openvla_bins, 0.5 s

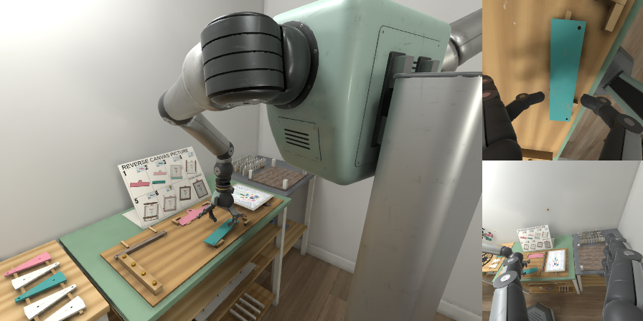R 464 -382 1003, -81 20 56, 54 -12 83, 126, tips 0 -75 145, 23 74 147, 0 74 147, -23 74 147. L -78 259 948, -4 96 26, 89 16 -43, 53, tips 0 36 133, 23 -102 129, 0 -35 135, -23 -103 129. Base. Camera 611, 2 -95 -32

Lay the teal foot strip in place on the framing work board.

128 128 128 128 128 128 255 128 128 128 128 128 128 128 128 128 128 128 128 128 151 137 128 128 128 107 128 128 128 128 128 128 128 128 128 128 128 128 128 128 128
